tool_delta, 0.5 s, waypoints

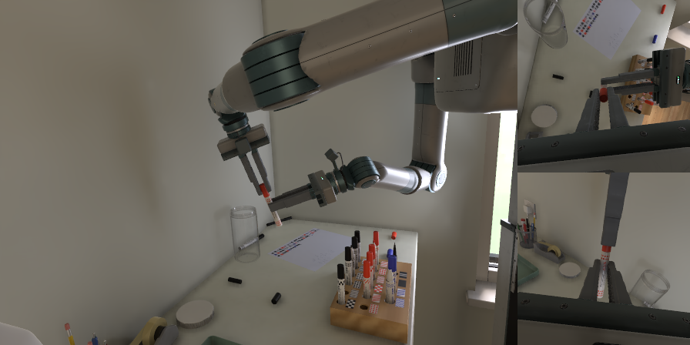R 19 273 843, -95 30 6, 2 -14 99, 15. L -4 222 837, 30 94 13, 95 -30 -5, 15. Base. Camera 530, -2 21 98, 100 8 0

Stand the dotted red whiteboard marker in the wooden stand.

R500500499501501499537 L500500500501500500494
